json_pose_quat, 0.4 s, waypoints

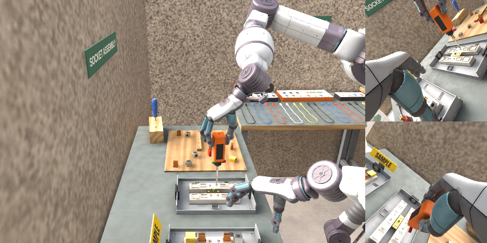R 659 94 1079, 3 -1 -100, 98 21 3, 36, tips 21 29 153, 34 86 154, 9 86 154. L 557 345 971, 31 -4 -95, -84 45 -30, 119, tips 21 14 152, 30 -130 154, 6 -130 154. Base. Camera 698 1068 1592, 9 -91 -41, -100 -9 -1
{"right": {"position": [0.659, 0.094, 1.079], "rotation": [0.016, 0.627, 0.779, 0.004], "gripper": 0.036, "thumb": [0.021, 0.029, 0.153], "index": [0.034, 0.086, 0.154], "middle": [0.009, 0.086, 0.154]}, "left": {"position": [0.557, 0.345, 0.971], "rotation": [0.126, -0.515, 0.842, -0.099], "gripper": 0.119, "thumb": [0.021, 0.014, 0.152], "index": [0.030, -0.130, 0.154], "middle": [0.006, -0.130, 0.154]}, "base": [0.000, 0.000, 0.000]}

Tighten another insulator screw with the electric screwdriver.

{"right": {"position": [0.659, 0.095, 1.072], "gripper": 0.021, "thumb": [0.022, 0.053, 0.147], "index": [0.033, 0.075, 0.151], "middle": [0.008, 0.075, 0.150]}}
